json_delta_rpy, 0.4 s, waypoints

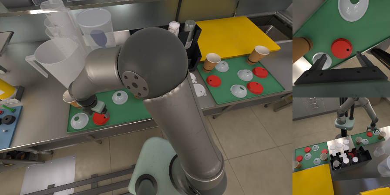R 142 498 74, 0 8 -100, 3 -100 -8, 98. Base. Head 20 60. Camera -5 173 672, 46 17 -87, 35 -94 0

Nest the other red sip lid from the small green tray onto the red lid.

{"arm": {"position": {"x": 0.2, "y": 0.3, "z": -51.6}, "rotation": {"roll": 0.1, "pitch": 0.0, "yaw": 0.8}}, "base": {"forward": 0.1, "left": 0.1, "turn_left": 0.0}}
